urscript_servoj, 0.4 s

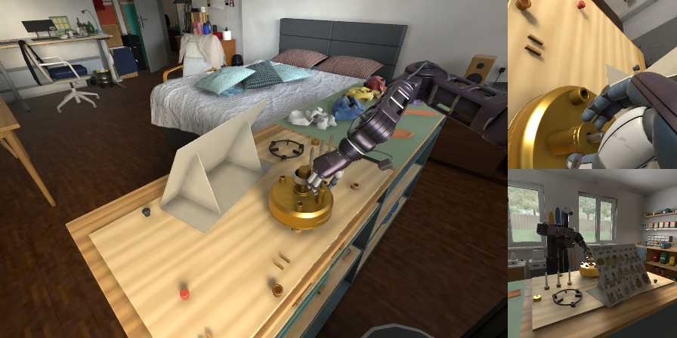R joints 107 61 -114 128 57 -57 44, 466 -172 143, 10 -18 -98, 86 51 -1, 32, tips 13 17 104, 20 61 105, 5 62 105, -8 34 54, -18 33 48. Torso joints 683. Base. Camera 518 374 573, 20 -79 -58, -97 -24 -1
servoj([1.8701, 1.0644, -1.9822, 2.2376, 0.9886, -0.9919, 0.7713])
rq_move(153)
set_thumb([0.013, 0.017, 0.104])
set_index([0.020, 0.061, 0.105])
set_middle([0.005, 0.062, 0.105])
set_ring([-0.008, 0.034, 0.054])
set_little([-0.018, 0.033, 0.048])
set_torso([0.683])
set_base([0.000, 0.000, 0.0000])

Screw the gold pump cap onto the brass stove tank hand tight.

servoj([1.9520, 1.1183, -2.0845, 2.0415, 1.6873, -0.6822, -0.4107])
rq_move(152)
set_thumb([0.013, 0.018, 0.104])
set_index([0.020, 0.062, 0.105])
set_middle([0.005, 0.061, 0.105])
set_ring([-0.008, 0.034, 0.055])
set_little([-0.017, 0.033, 0.049])
set_torso([0.681])
set_base([0.000, 0.000, 0.0001])
